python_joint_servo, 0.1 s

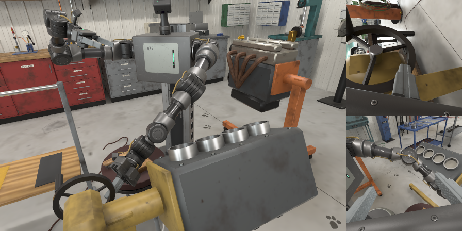R joints 91 39 -44 101 -68 42 -105, 476 -103 1205, -16 91 -37, 97 21 10, 110. L joints 80 4 -134 46 2 -29 -153, 852 100 779, 92 -16 -35, -29 27 -92, 0. Torso joints 633. Camera 1241 502 1319, -83 -34 -44, -35 93 -4
right.servo_j([1.585, 0.685, -0.776, 1.757, -1.183, 0.727, -1.833])
right.gripper.move(0.110)
left.servo_j([1.391, 0.071, -2.338, 0.794, 0.043, -0.500, -2.666])
left.gripper.move(0.000)
torso.move(0.633)

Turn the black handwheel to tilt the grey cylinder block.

right.servo_j([1.586, 0.679, -0.779, 1.755, -1.183, 0.721, -1.832])
left.servo_j([1.425, 0.090, -2.316, 0.826, -0.009, -0.606, -2.659])
